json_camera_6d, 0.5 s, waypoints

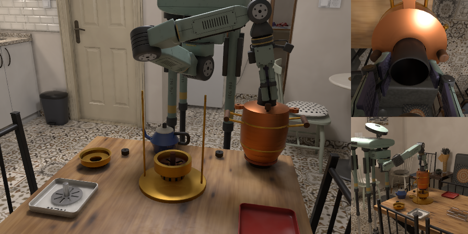R 294 -80 979, 21 93 30, 22 -35 91, 57. Base. Camera 522, 1 -94 -35
{"arm": {"position": [0.294, -0.080, 0.979], "rotation": [-0.952, 0.130, 0.278, 0.219, -0.348, 0.912], "gripper": 0.057}, "base": [0.000, 0.000, 0.000]}

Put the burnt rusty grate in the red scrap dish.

{"arm": {"position": [0.292, -0.078, 0.981], "rotation": [-0.953, 0.124, 0.276, 0.219, -0.349, 0.911], "gripper": 0.079}, "base": [0.000, 0.000, 0.000]}
